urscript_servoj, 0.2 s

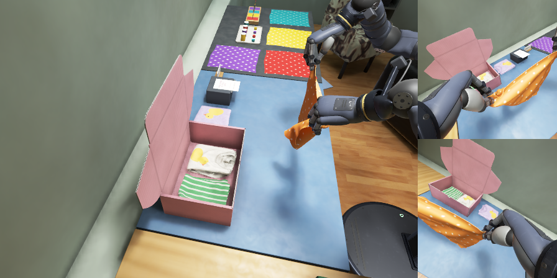R joints 79 38 -46 92 66 -90 43, 617 -174 1114, -2 25 -97, 100 8 0, 0, tips 15 48 124, 22 56 127, 2 49 125, -13 47 122, -27 49 110. L joints 96 41 -76 93 80 -65 51, 619 97 1112, 0 -36 -93, -98 18 -7, 0, tips 16 -37 125, 22 -52 126, 6 -52 127, -13 -47 121, -27 -49 109. Torso joints 651. Base. Camera 812 648 1588, 14 -66 -73, -98 -19 -1
servoj([1.3767, 0.6640, -0.7993, 1.6137, 1.1433, -1.5754, 0.7449]) # right
rq_move(255) # right
set_thumb([0.015, 0.048, 0.124]) # right
set_index([0.022, 0.056, 0.127]) # right
set_middle([0.002, 0.049, 0.125]) # right
set_ring([-0.013, 0.047, 0.122]) # right
set_little([-0.027, 0.049, 0.110]) # right
servoj([1.6768, 0.7145, -1.3218, 1.6304, 1.4018, -1.1360, 0.8881]) # left
rq_move(255) # left
set_thumb([0.016, -0.037, 0.125]) # left
set_index([0.022, -0.052, 0.126]) # left
set_middle([0.006, -0.052, 0.127]) # left
set_ring([-0.013, -0.047, 0.121]) # left
set_little([-0.027, -0.049, 0.109]) # left
set_torso([0.651])
set_base([0.000, 0.000, 0.0000])

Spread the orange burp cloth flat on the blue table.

servoj([1.4353, 0.6333, -0.8195, 1.5939, 1.1182, -1.5811, 0.7329]) # right
set_thumb([0.021, 0.087, 0.101]) # right
set_index([0.018, 0.029, 0.114]) # right
set_middle([0.006, 0.038, 0.119]) # right
set_little([-0.027, 0.050, 0.110]) # right
servoj([1.5948, 0.7638, -1.2922, 1.6380, 1.4290, -1.0405, 0.9120]) # left
set_thumb([0.021, -0.078, 0.102]) # left
set_index([0.019, -0.029, 0.114]) # left
set_middle([0.005, -0.037, 0.119]) # left
